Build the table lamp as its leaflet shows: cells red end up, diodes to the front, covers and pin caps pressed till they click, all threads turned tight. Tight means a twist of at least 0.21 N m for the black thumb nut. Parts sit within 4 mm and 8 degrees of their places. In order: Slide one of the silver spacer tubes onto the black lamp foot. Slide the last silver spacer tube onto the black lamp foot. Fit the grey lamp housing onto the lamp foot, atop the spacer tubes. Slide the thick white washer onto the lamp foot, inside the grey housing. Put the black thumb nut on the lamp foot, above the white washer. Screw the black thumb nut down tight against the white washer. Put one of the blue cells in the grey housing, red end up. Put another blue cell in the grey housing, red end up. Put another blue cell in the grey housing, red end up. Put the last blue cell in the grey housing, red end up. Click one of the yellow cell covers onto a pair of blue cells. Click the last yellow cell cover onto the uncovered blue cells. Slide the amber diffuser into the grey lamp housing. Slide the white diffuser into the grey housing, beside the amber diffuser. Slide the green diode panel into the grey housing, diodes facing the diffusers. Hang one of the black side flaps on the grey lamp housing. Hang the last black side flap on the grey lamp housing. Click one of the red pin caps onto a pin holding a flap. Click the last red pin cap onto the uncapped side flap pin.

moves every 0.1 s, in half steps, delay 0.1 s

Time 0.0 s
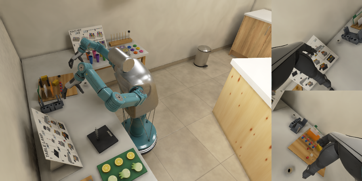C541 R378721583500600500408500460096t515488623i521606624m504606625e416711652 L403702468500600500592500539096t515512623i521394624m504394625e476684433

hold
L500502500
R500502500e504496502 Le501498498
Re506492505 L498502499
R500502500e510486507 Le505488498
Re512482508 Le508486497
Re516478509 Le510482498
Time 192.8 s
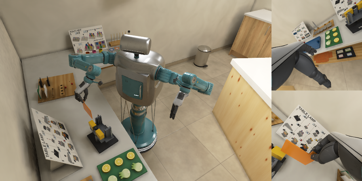C541 R428706456497599491418492443000t515537624i525550626m506552625e400670528 L570706439500600500550500587096t515512623i521394624m504394625e633701491

R596482453499494497500e567472443
R579496461498494499500
R556512473
R533532486498498499500
R511540494
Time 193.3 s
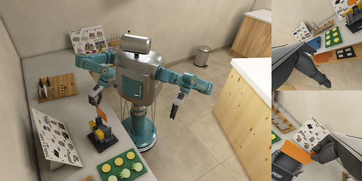C541 R446706447497599490420492440000t515537624i525550626m506552625e413668516 L571707439500600500550500587096t515512623i521394624m504394625e633701491

R503536499
R500524500
R500512500
hold
hold
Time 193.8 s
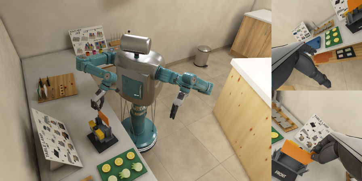C541 R447713447498599489420492440000t515537624i525550626m506552625e413671515 L570707439500600500550500587096t515512623i521394624m504394625e633701491

hold
R502498501502502501500e508490497
R508496501506504505500t503515495i497491497m500495498e520480494
R513494501509506509500e534472487
R513496501509506509500e535478485
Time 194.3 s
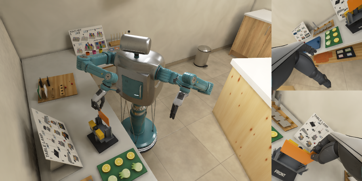C541 R448712447494600494419492442000t515537624i525549625m507552625e416668514 L570707439500600500550500587096t515512623i521394624m504394625e633701491

R506498501506504507500e521486492
R502504501
R500508500
R500512500
R501510498
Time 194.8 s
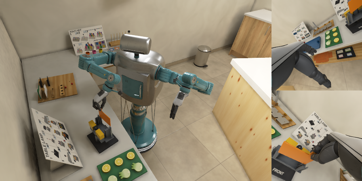C541 R449714447491600496418491443000t515536624i525548625m507552625e419667512 L570707439500600500550500587096t515512623i521394624m504394625e633701491

R501508498
R500508500
R499508502499500497500
R499508502497500497500
R498510504497500497500
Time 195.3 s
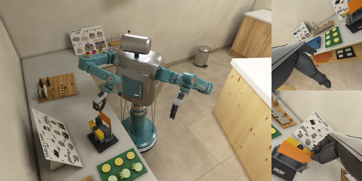C541 R449716447493600495418491443000t515536624i525548625m507552626e418668512 L570707439500600500550500587096t515512623i521394624m504394625e633701491

R496510505497500497500
R497508503496500498500
hold
hold
R500490500t504516495i497494498m499494497
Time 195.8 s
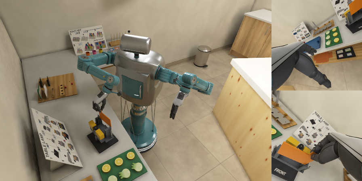C541 R449717448494600493418491443000t515536624i525548625m507552626e416669513 L570707439500600500550500587096t515512623i521394624m504394625e633701491

R500480500
R500476500
R500478500
R500486500
hold
